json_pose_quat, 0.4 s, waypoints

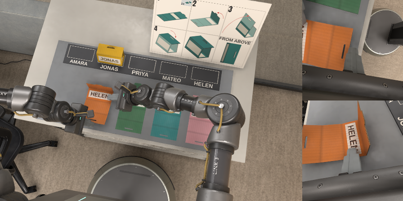R 500 123 801, 1 77 -63, 100 -2 0, 0. L 372 175 826, -2 -34 -94, -100 2 1, 0. Base. Camera 269 -106 1879, 22 5 -97, 17 -99 -1
{"right": {"position": [0.500, 0.123, 0.801], "rotation": [0.300, -0.645, -0.634, -0.304], "gripper": 0.000}, "left": {"position": [0.372, 0.175, 0.826], "rotation": [0.127, 0.689, -0.703, 0.118], "gripper": 0.000}, "base": [0.000, 0.000, 0.000]}

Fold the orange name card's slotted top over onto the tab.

{"right": {"position": [0.500, 0.122, 0.796], "rotation": [0.297, -0.647, -0.635, -0.301]}, "left": {"position": [0.370, 0.175, 0.824], "rotation": [0.127, 0.689, -0.703, 0.120]}}
